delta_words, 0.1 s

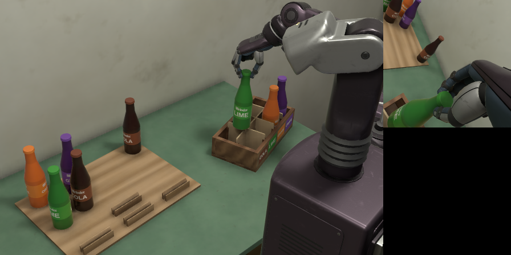R 151 651 1172, -6 100 6, -98 -7 20, 15, tips 13 24 104, 21 52 106, 5 52 105, -9 35 47, -18 35 43. Base. Camera 915, 1 58 82, 100 -1 0

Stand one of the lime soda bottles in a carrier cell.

R right 42 up 1 away 12 ccw 2 close 15t503522492i497487495m500490496r500500500l500500500 B500500500
